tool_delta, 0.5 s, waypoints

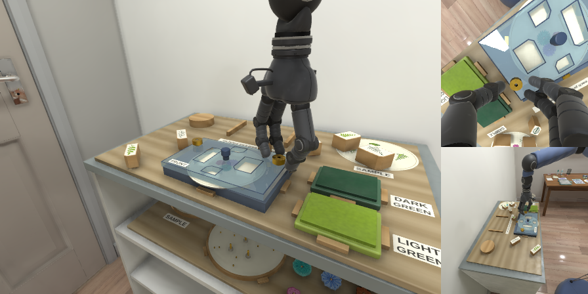R 111 202 382, 0 100 1, -33 -1 94, 41, tips 0 -29 176, 15 37 178, -15 31 178. Camera 276, -2 43 90, 100 5 0

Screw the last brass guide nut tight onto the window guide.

R506499497501500500496t500500500i500495500m500497500
